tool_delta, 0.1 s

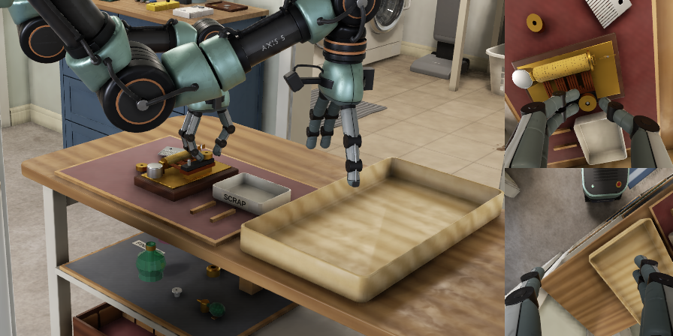R 139 436 1148, 0 100 0, -26 -1 97, 126, tips 0 -75 146, 12 74 147, -12 74 147. L -69 613 1623, -1 100 0, 86 0 52, 28, tips 0 23 146, 12 -22 147, -12 -22 147. Base. Camera 693, 1 37 93, 100 -4 0

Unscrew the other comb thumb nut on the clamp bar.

R500500500 L500500499499499500499t500499500i500500500m500500500 B500500500
